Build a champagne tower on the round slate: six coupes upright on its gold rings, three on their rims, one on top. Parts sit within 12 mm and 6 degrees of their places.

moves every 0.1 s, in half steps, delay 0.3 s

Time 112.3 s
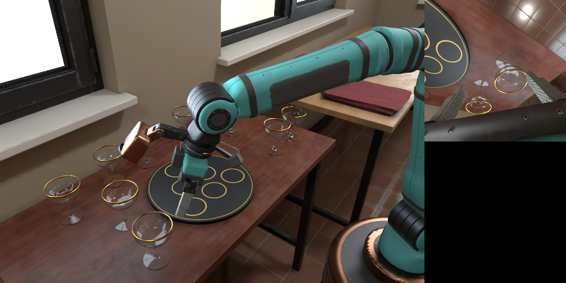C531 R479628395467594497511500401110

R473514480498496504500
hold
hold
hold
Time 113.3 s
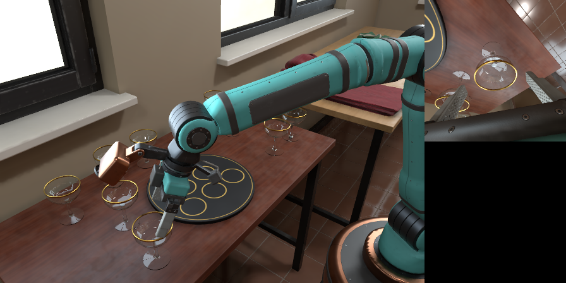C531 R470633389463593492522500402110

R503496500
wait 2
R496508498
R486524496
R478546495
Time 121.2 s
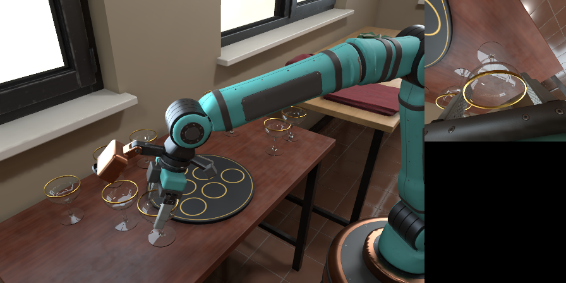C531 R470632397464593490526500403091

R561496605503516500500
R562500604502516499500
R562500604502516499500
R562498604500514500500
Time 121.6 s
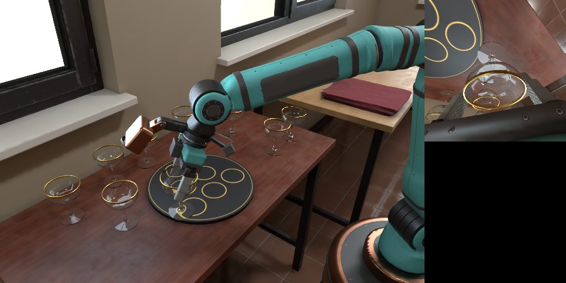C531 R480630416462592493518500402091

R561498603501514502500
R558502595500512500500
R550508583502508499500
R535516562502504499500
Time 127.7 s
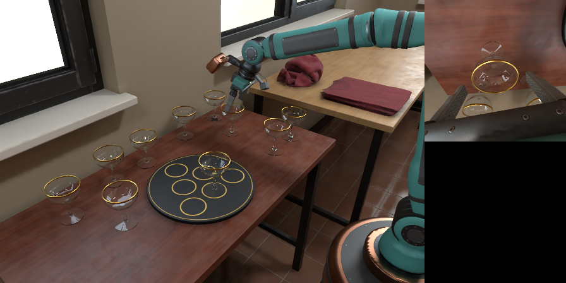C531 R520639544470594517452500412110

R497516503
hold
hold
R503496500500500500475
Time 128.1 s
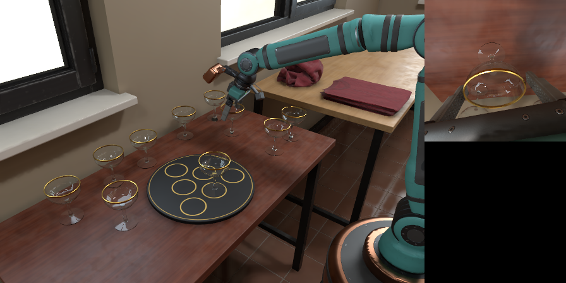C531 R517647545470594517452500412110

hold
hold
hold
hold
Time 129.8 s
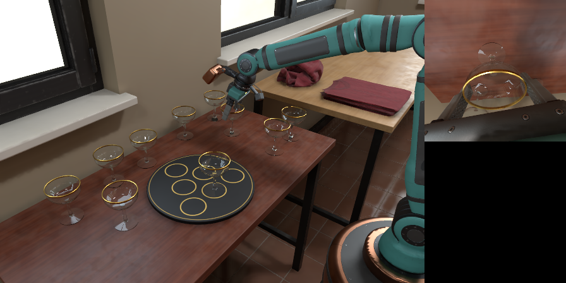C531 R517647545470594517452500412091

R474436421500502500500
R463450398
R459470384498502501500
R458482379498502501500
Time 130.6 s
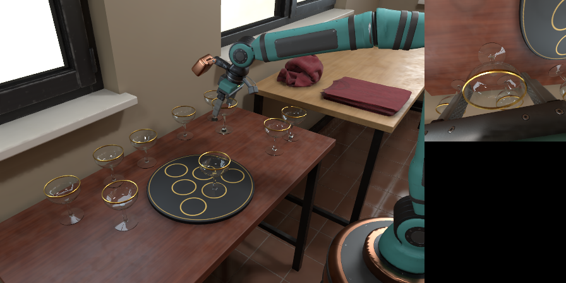C531 R507631519470594518450500413091

R458500379498502501500
R459498381498502501500
R462502391
R467508403
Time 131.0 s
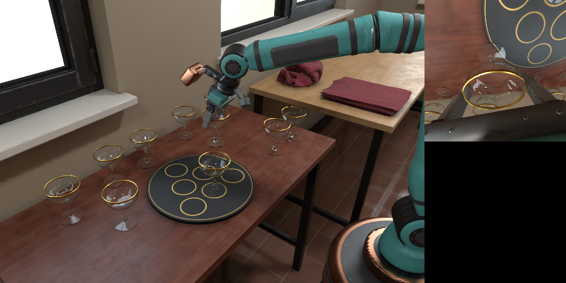C531 R498631495471594519448501415091

R477516428
R485518450
R494512477
R500504490
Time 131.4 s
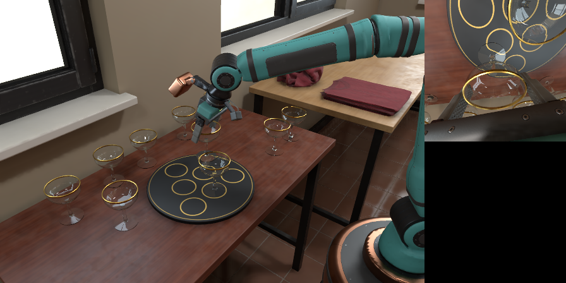C531 R492633476470594519447501415091

hold
hold
hold
hold
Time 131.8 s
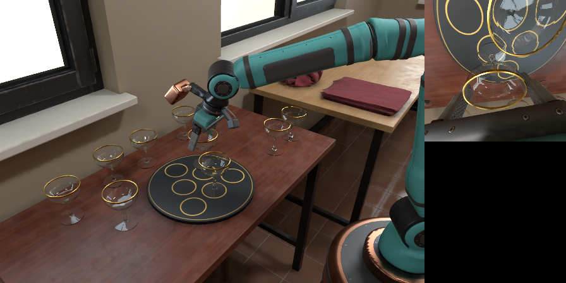C531 R491635473470594518447500415091

hold
hold
R503494500
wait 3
R503514500
R503530500
R503542500
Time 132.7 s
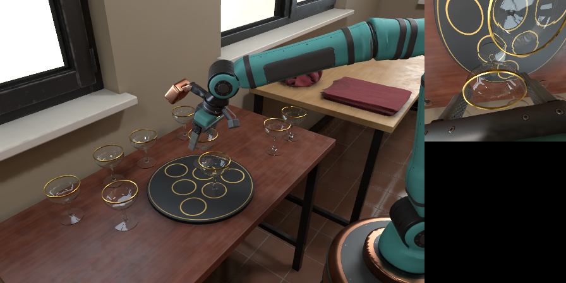C531 R491635473470594518447500415091

R504536499
R504526499
R503514500
R503506500
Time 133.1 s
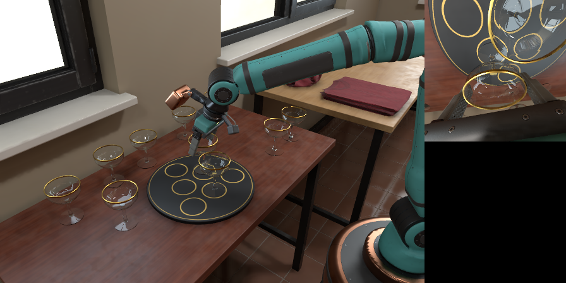C531 R491642473470594518447500415091

hold
hold
R503500500500502500515
hold
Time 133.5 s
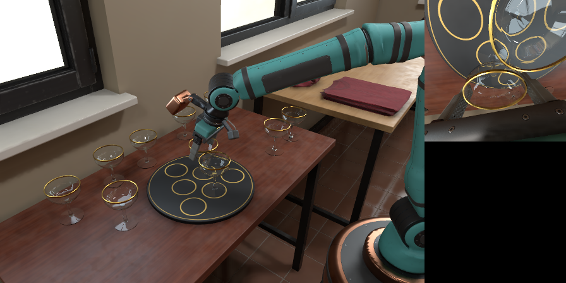C531 R491644473470594518447500415091

hold
hold
R502482499
R502456499
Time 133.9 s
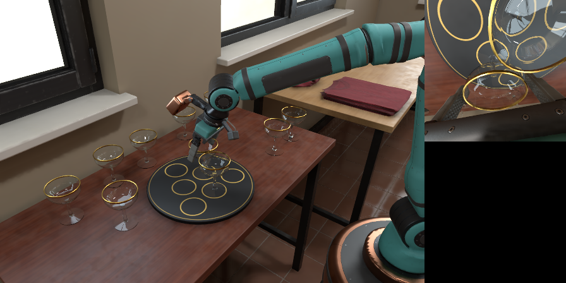C531 R491644473470594519447500415106

R493434504500498500504
R478426511501494502500
R454440522501486504500
R433462529504476507500
R423480535505468509500
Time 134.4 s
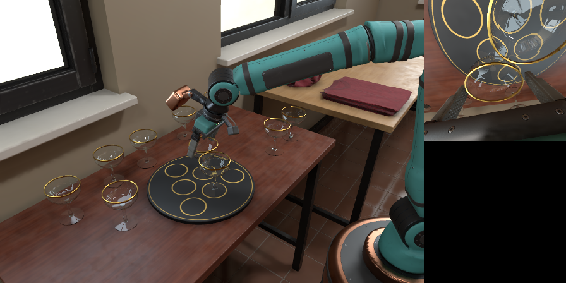C531 R490637474470594519447500415110

R423488535505466512500
R429488533503466513500
R430486529503466513500
R430484529503464513500
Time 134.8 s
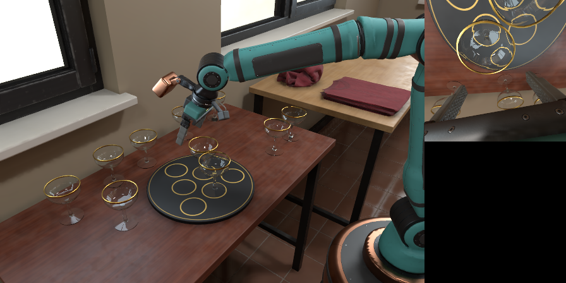C531 R479631478465592516458500409110

R428482528503464513500
R429484530502466512500
R430492532502470512500
R439502527499478508500
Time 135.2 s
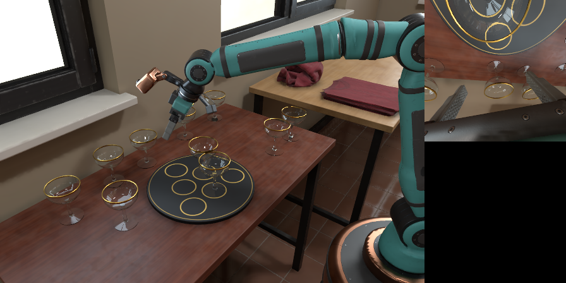C531 R466629484456589509480500402110

R452510521499486506500
R472508513
R487504506500498503500
hold
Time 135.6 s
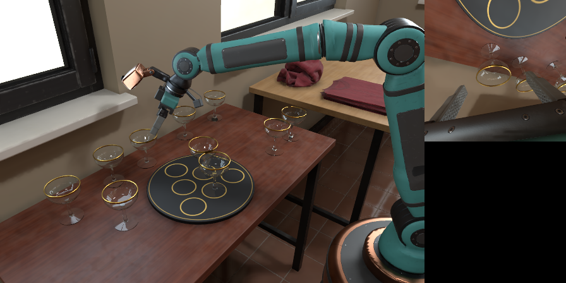C531 R453628489449586501499500400110

hold
hold
R492514499
R480534498
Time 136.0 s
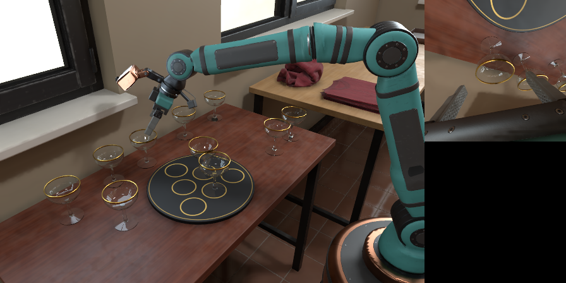C531 R449629491448586499502500400110

R467554498
R465560498
R470550499
R480534498
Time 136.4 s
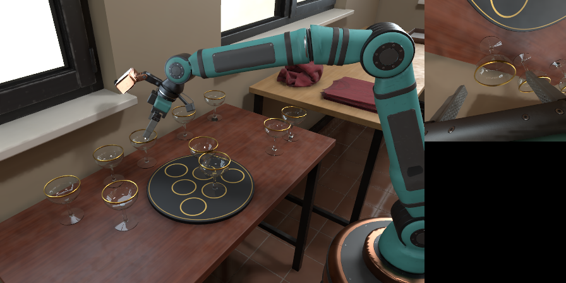C531 R445635491448585499502500400110

R492516499
hold
hold
R503496500500500500475
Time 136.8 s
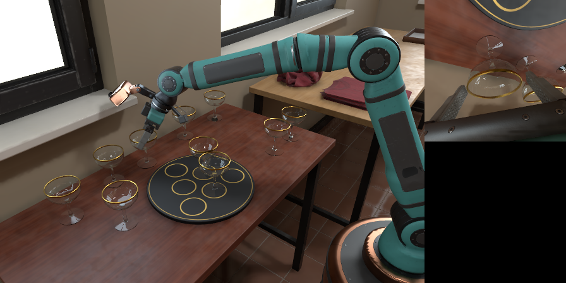C531 R440643491448585499502500400110

hold
hold
R503496500
hold
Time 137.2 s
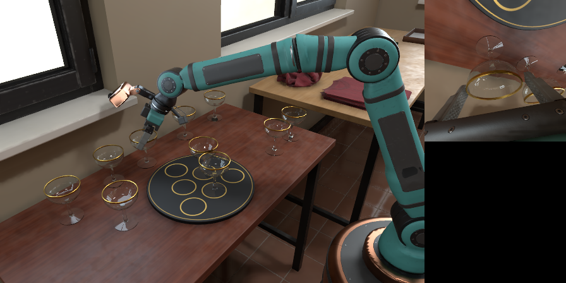C531 R440643491448586499502500400089

R503496500500500500495
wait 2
R503472500
R503448497
R510422487501498502500
R521418472501496502500
R546436446501490502500
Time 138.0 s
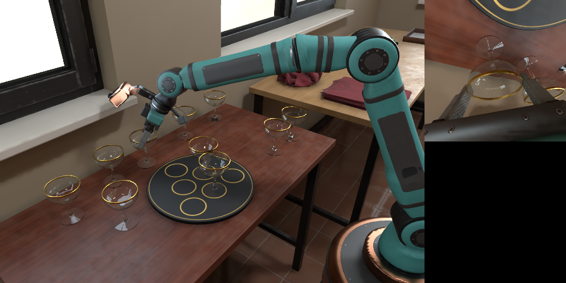C531 R440643491448586499502500400089

R570462422500486500500
R587482408498480501500
R593490403500478500500
R595492404499478498500
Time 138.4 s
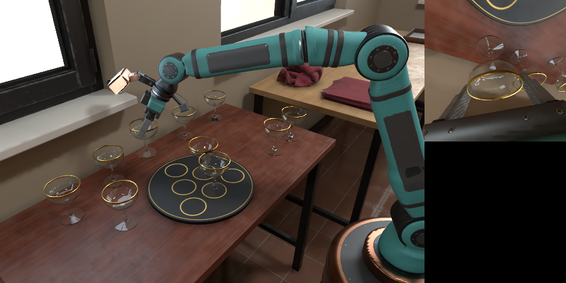C531 R445629484448585497506500400089

R593492405499478498500
R585496415499480498500
R577504426500484500500
R558514445
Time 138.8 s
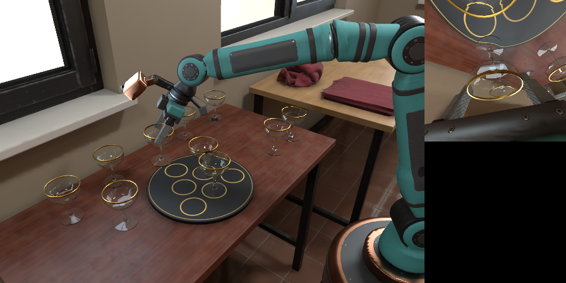C531 R462628467449585491519501402089

R540520464498496501500
R522514482497498500500
hold
hold
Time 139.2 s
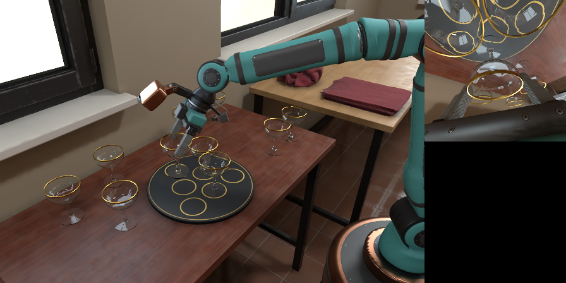C531 R474629455450585487527501404089

hold
R504514499
R506530501
R504542499
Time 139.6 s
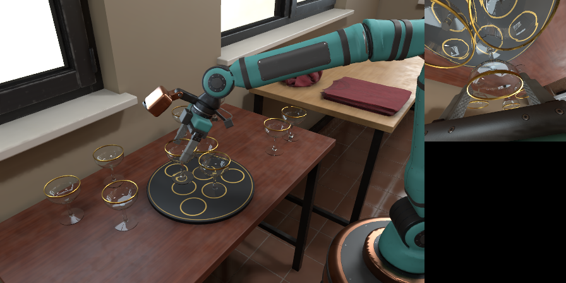C531 R476631453450585485528500404089

R503538500
R503526500
R503516500
hold
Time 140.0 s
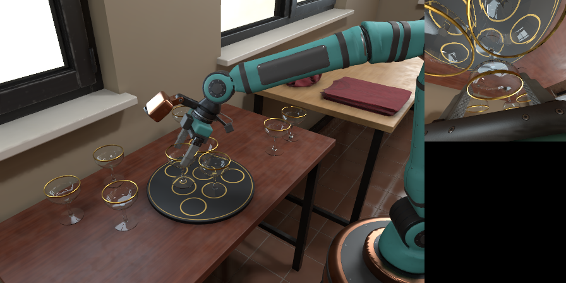C531 R476637453450585485528500404089

hold
hold
R503498500502500499517
hold
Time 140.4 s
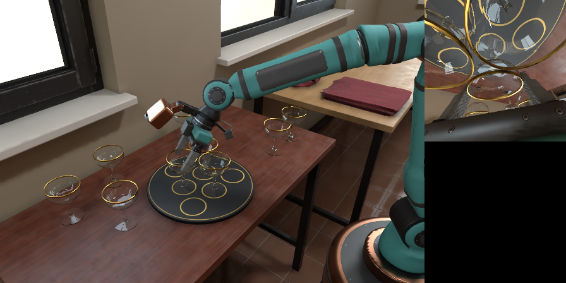C531 R476640453450585485528500404089

hold
hold
R503482500
R503456500
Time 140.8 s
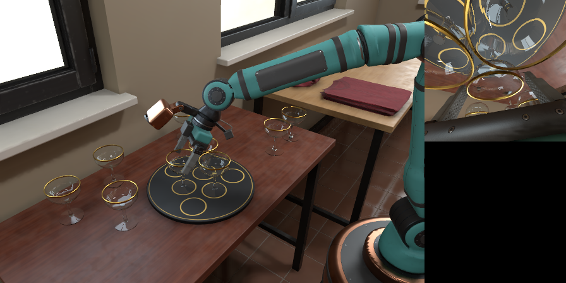C531 R476640453450586486528500404106

R491434502500500500504
R469428507500502500500
R437446515500506500500
R410470522500510503500
R392488529500514503500
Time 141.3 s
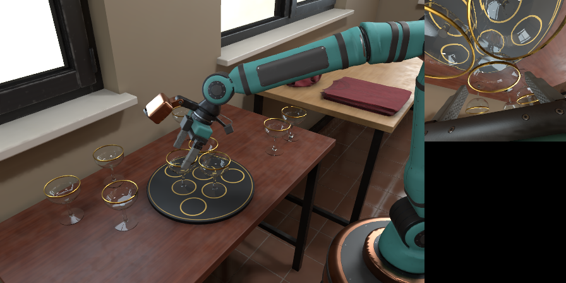C531 R475633453450586486528500404110

R385496530500516503500
R383494531500518503500
R385488530500518503500
R392490529500518503500
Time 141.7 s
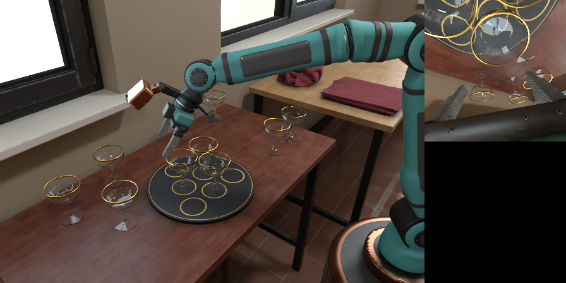C531 R458628457449585489521500402110

R402498526501514502500
R420506519501510502500
R442512514
R464510509
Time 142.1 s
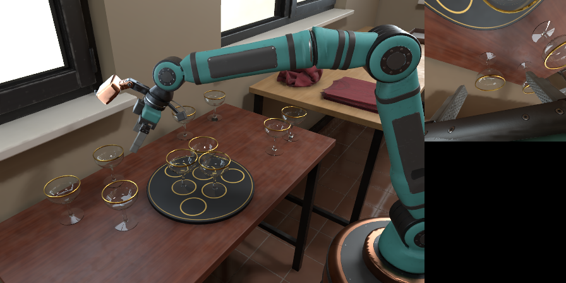C531 R437627463448585494510500401110

hold
hold
hold
hold
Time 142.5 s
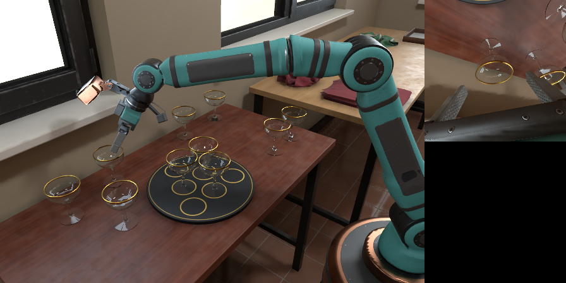C531 R427629465448585496507500400110

hold
R492516499
R479534499
R465556498
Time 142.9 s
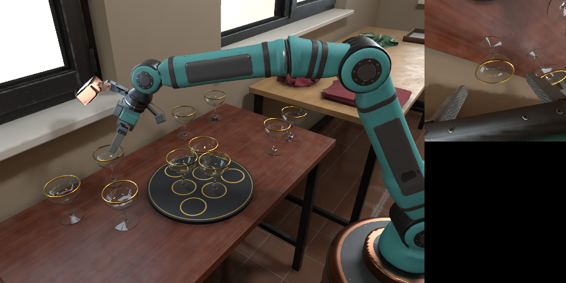C531 R427629466447585496507500400110

R462560498
R469550497
R480534498
R492514499
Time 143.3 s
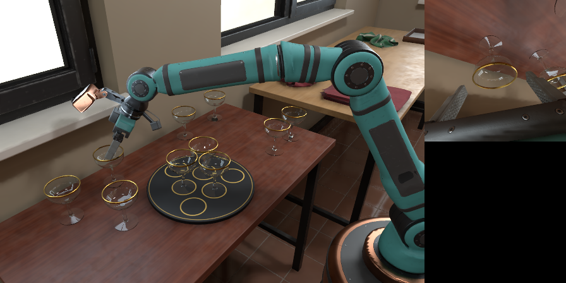C531 R421638465447585496507500400110

hold
hold
R503496500500500500475
hold
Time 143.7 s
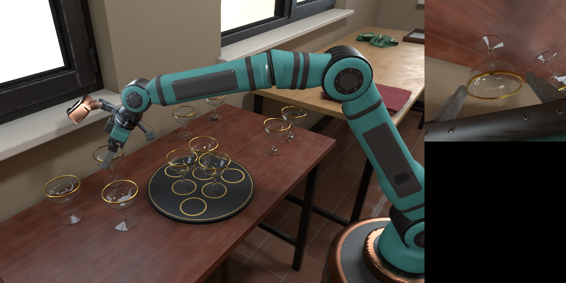C531 R418643465447585496507500400110

hold
hold
hold
R503496500500500500495
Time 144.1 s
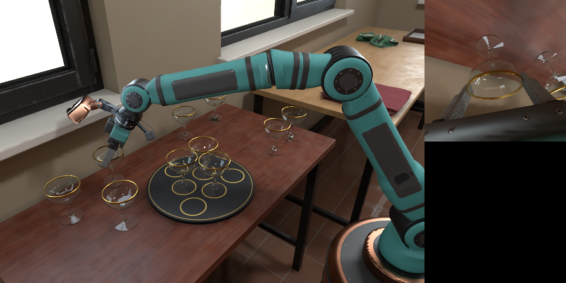C531 R418643465447585496507500400089

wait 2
R503474500
R506450501501502502500
R524426504501504502500
R548422507501510502500
R574438517498522501500
R590460522498532501500
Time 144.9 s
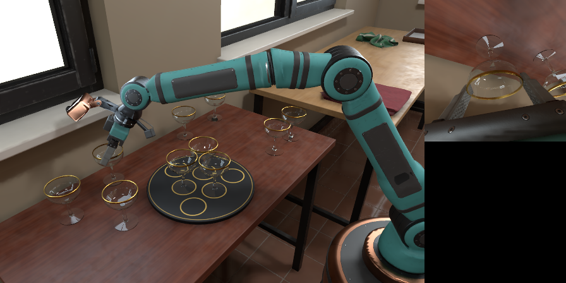C531 R418638465447585497507500400089

R596478522500540500500
R593488522502542499500
R589494520502542499500
R587496521500542500500
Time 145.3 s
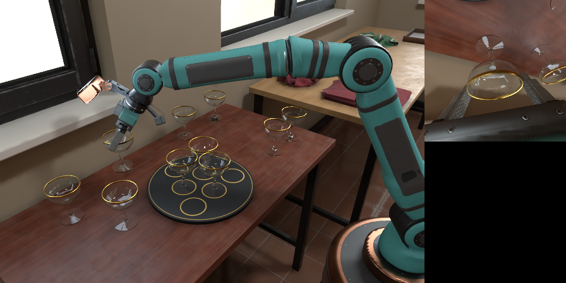C531 R431629468447584504492499400089

R590492522500542500500
R593490522502542499500
R593496522502538499500
R588504518502532499500
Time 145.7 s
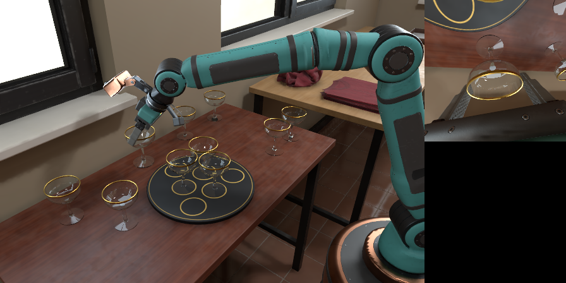C531 R447628472449584518466499406089

R571514514500522500500
R549518509499512498500
R527514504
hold
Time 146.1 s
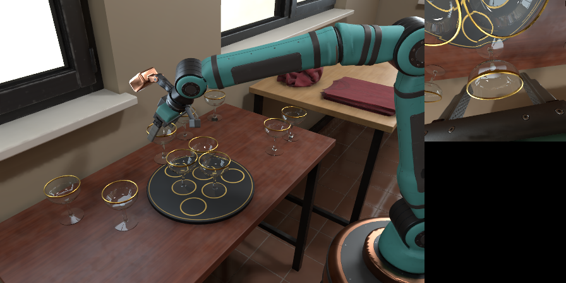C531 R463628476455584529445500416089

hold
hold
hold
R503514500
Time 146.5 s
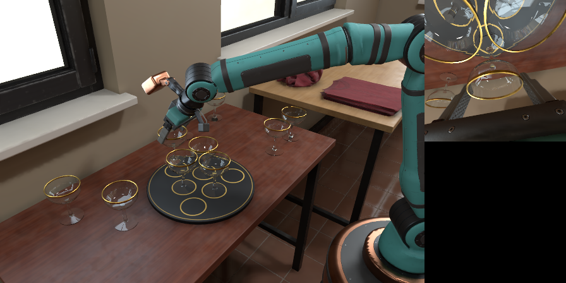C531 R468631477457585530443500418089

R504530499
R504542499
R503536497
R502526499
R503516500
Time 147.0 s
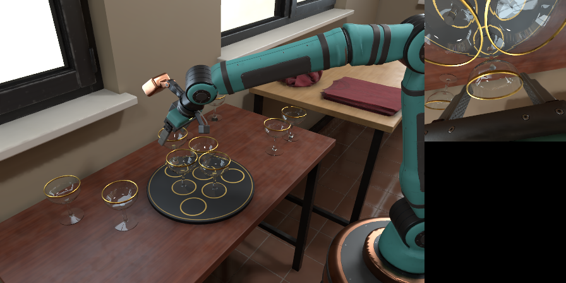C531 R468635477457585530443500418089

R503506500
hold
hold
R503498500500502500517
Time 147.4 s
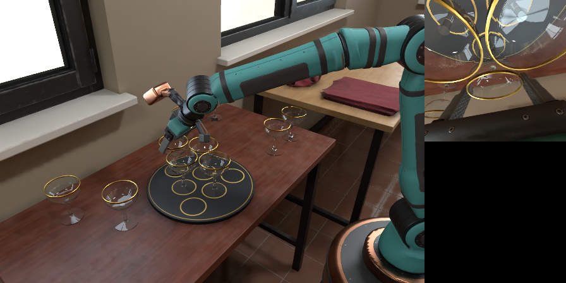C531 R468640477457585530443500418089

hold
hold
hold
R502492499
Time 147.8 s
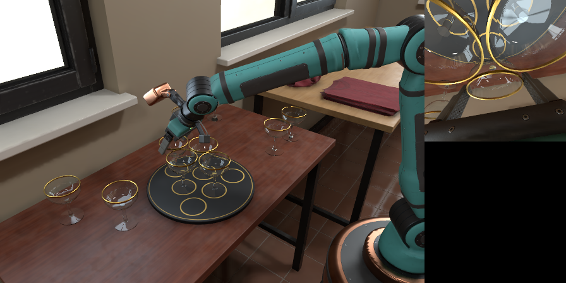C531 R468640477457585530442500418106

R502470499
R497444497500498500504
R482430484
R456434466500494500500
R427456443499484498500
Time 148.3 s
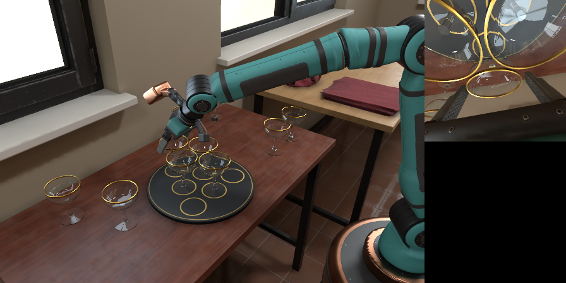C531 R468638477457585530442500418106

R409478430499472496500
R404494424499462496500
R407502424497458497500
R413502429496458495500
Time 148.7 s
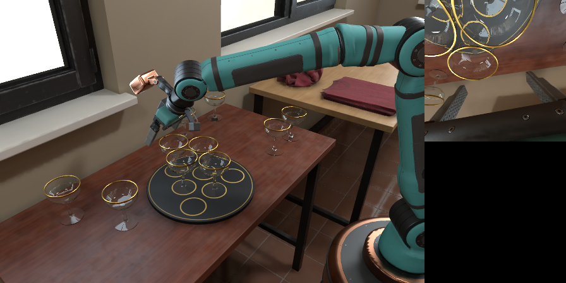C531 R456627468456586526450500414110

R418502432496456495500
R420502434498456494500
R424500436498456494500
R423500434498456494500
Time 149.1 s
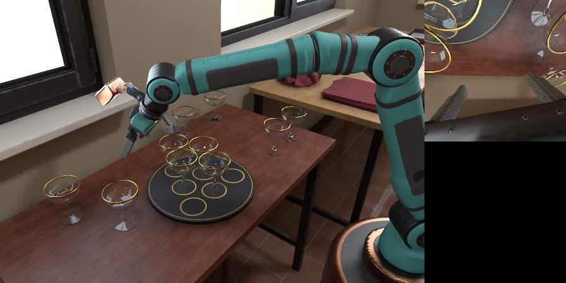C531 R439628455454588513474501403110

R421500433498456494500
R416502429499456496500
R412504427499458496500
R416508429499464496500
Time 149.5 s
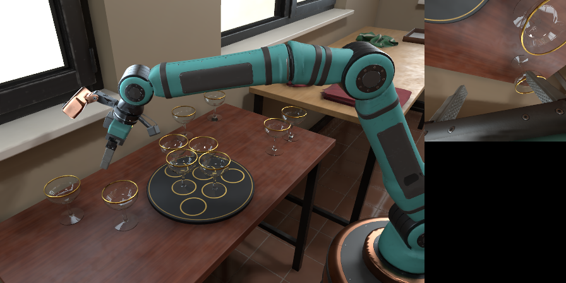C531 R425629443456590500502501400110

R424512439500470497500
R441514453
R459512466
R479506481498498501500
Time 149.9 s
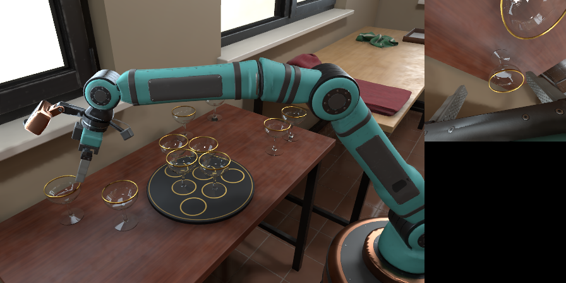C531 R411631431460591490524500403110

hold
hold
R503494500
hold
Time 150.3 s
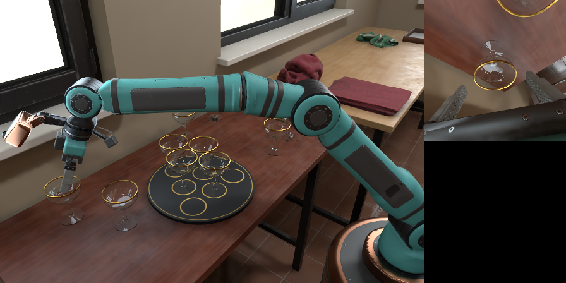C531 R403633425461591488530500404110

hold
hold
R495514497
R485534494
R478556492
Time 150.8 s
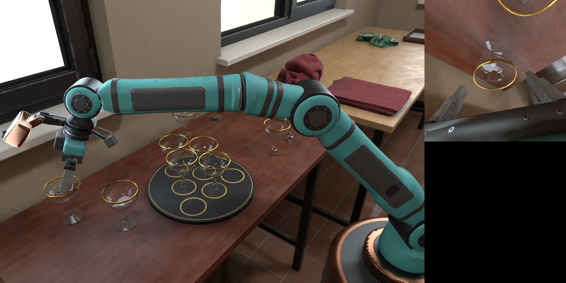C531 R403633425461591488529500404110

R475560492
R481550492
R488534495
R496516498
